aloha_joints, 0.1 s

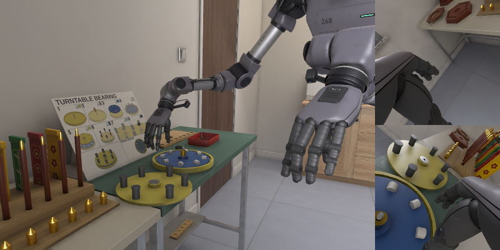R joints 7 35 78 58 -58 -42, 485 -468 80, 0 0 -100, 89 46 0, 90, tips 15 -8 124, 25 99 127, 5 96 125, -15 96 122, -36 83 111. L joints 23 -11 88 -12 -74 0, 602 193 204, 0 0 -100, -100 0 0, 96, tips 15 12 123, 26 -105 124, 5 -106 125, -16 -106 122, -40 -102 103. Torso joints 573. Base. Camera 1047 419 360, -60 -78 -19, -79 61 1
[0.399, -0.201, 1.536, -0.202, -1.291, 0.008, 1.00, 0.015, 0.012, 0.123, 0.026, -0.105, 0.124, 0.005, -0.106, 0.125, -0.016, -0.106, 0.122, -0.040, -0.102, 0.103, 0.121, 0.609, 1.366, 1.017, -1.007, -0.728, 0.94, 0.015, -0.008, 0.124, 0.025, 0.099, 0.127, 0.005, 0.096, 0.125, -0.015, 0.096, 0.122, -0.036, 0.083, 0.111, 0.573, 0.000, 0.000, 0.000]

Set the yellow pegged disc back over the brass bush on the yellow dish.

[0.400, -0.199, 1.536, -0.201, -1.291, 0.008, 1.00, 0.015, 0.012, 0.123, 0.026, -0.105, 0.124, 0.005, -0.106, 0.125, -0.016, -0.106, 0.122, -0.040, -0.102, 0.103, 0.160, 0.538, 1.385, 0.906, -1.033, -0.655, 0.75, 0.015, 0.003, 0.125, 0.024, 0.092, 0.126, 0.005, 0.085, 0.126, -0.014, 0.086, 0.122, -0.035, 0.084, 0.109, 0.573, 0.000, 0.000, 0.000]
